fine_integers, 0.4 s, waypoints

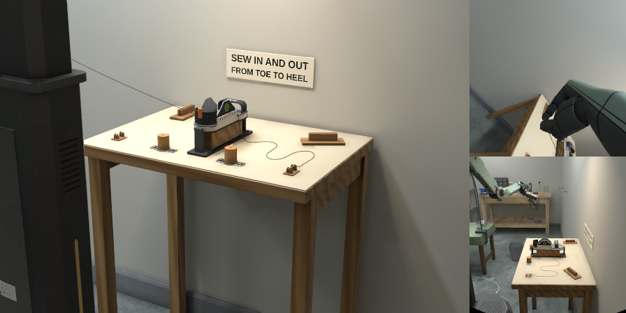R 437 517 1044, 13 -39 -91, 99 10 10, 0, tips 19 46 149, 23 64 150, 8 53 80, -14 50 71. Base. Camera -889 -977 1380, 79 52 -33, 55 -83 1
43713,51695,104356,18712,20190,-2807,0,1886,4622,14880,2267,6417,15005,778,5280,8049,-1356,5013,7075,0,0,0

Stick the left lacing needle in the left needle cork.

43658,51638,104332,18714,20195,-2804,0,2002,5223,14711,2331,5963,14858,776,5280,8038,-1354,5016,7067,1,-1,0
